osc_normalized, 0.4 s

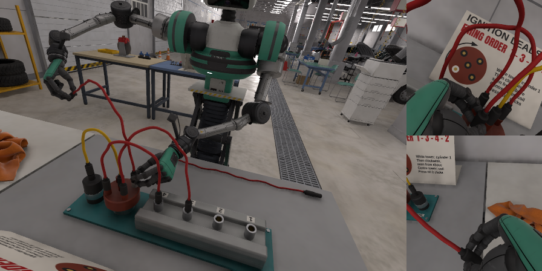R 408 -504 237, -12 57 -81, 96 -16 -25, 13, tips 15 34 123, 23 61 125, 5 62 124, -11 43 55, -22 42 51. L 603 -93 118, 52 -74 -44, -84 -54 -8, 11, tips 18 -35 123, 25 -62 125, 5 -60 124, -10 -43 56, -22 -42 51. Base. Camera 989 176 523, -86 -19 -48, -28 95 11

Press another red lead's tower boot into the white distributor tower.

[0.000, 0.000, 0.000, 0.000, 0.000, 0.000, 1.00, 0.000, 0.000, 0.000, 0.000, 0.000, 0.000, 0.000, 0.000, 0.000, 0.000, 0.000, 0.000, 0.000, 0.000, 0.000, -0.032, 0.049, 0.086, 0.000, 0.000, 0.000, 0.67, 0.006, 0.198, 0.085, 0.025, -0.119, 0.041, 0.007, -0.091, 0.034, 0.000, 0.000, 0.000, 0.000, 0.000, 0.000, 0.000, 0.000, 0.000]
